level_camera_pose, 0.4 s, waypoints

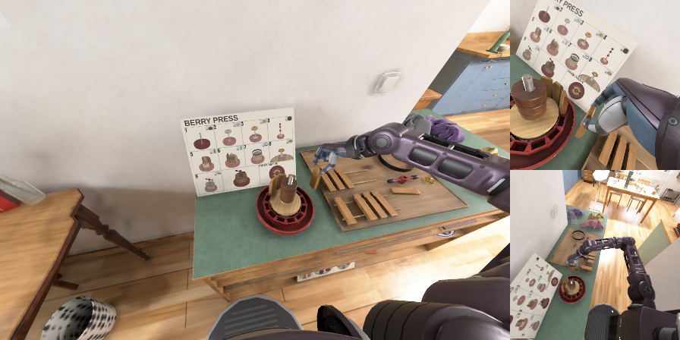R 208 403 384, -28 95 -11, -40 -1 92, 12, tips 13 21 104, 13 55 105, 6 38 53, -9 35 47, -18 35 43. Base. Camera 1380, 0 74 68, 100 0 0
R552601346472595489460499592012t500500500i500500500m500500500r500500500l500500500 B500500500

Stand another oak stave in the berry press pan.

R540604343478596482434499575000t501512497i502488497
